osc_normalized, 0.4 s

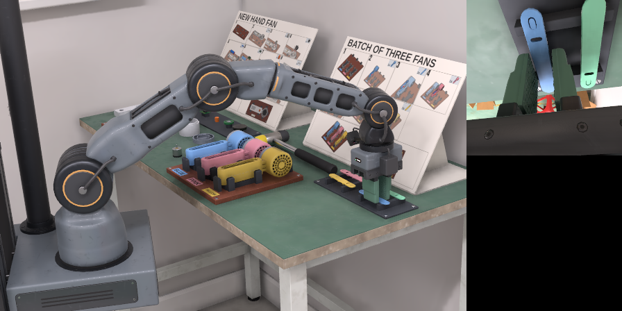R 654 -19 33, 1 0 -100, 93 37 1, 18. Base. Camera 156 -1458 688, 13 93 -35, 99 -16 -6

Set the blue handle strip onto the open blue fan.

[0.000, 0.001, -0.002, 0.000, 0.000, 0.000, 0.74, 0.000, 0.000, 0.000]
